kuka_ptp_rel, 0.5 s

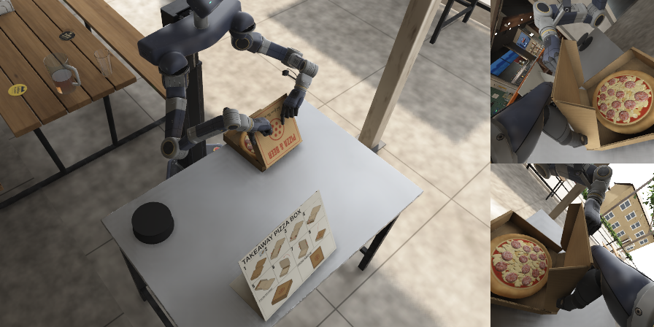R joints 42 56 -56 103 79 -79 -37, 477 -73 1020, 21 17 -96, 19 96 21, 56, tips 16 -3 124, 15 92 126, 6 44 74, -10 40 66, -21 39 60. L joints 47 63 -62 96 93 -76 -48, 486 93 1019, 19 -20 -96, -8 97 -22, 56, tips 15 3 124, 15 -92 125, 6 -43 75, -10 -40 66, -21 -39 60. Torso joints 576. Base. Camera 1209 -1069 2389, -39 48 -79, 74 67 4

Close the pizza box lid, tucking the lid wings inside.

R: PTP_REL {A1 -3.89, A2 3.73, A3 1.19, A4 -10.08, A5 2.22, A6 2.03, A7 -5.13}
R: GRIP(39.4)
R: SET_thumb({thumb_x -0.5, thumb_y 4.9, thumb_z -0.8})
L: PTP_REL {A1 -5.63, A2 3.35, A3 1.12, A4 -10.58, A5 1.78, A6 1.02, A7 -4.76}
L: GRIP(39.1)
L: SET_thumb({thumb_x -0.2, thumb_y -3.5, thumb_z 0.0})
SET_torso({t1 0.8})
